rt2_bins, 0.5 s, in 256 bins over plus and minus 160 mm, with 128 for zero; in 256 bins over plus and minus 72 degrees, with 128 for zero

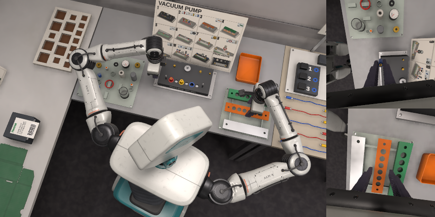R 484 -246 908, 0 0 -100, 97 23 0, 55. L 414 212 991, -1 0 -100, 95 32 -1, 14. Base. Camera -69 -76 2267, 26 14 -96, 45 -89 -1

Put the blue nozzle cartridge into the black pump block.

0 128 128 128 128 128 128 146 163 40 136 128 128 128 254 128 128 128
